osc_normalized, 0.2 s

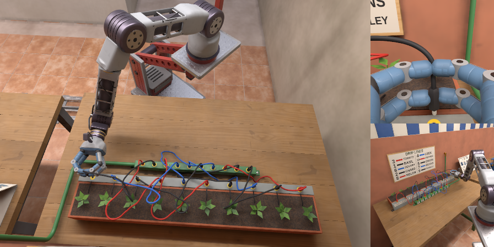R 396 -798 140, 64 -77 2, -76 -64 -1, 0, tips 18 -6 129, 18 6 130, -18 12 130, -18 -9 127. Base. Camera 810 -716 939, -33 36 -87, 72 69 1

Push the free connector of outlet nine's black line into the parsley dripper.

[-0.003, 0.009, -0.038, 0.000, 0.000, 0.000, 0.99, 0.000, 0.000, 0.000, 0.000, 0.000, 0.000, 0.000, 0.000, 0.000, 0.000, 0.000, 0.000, 0.000, 0.000, 0.000]
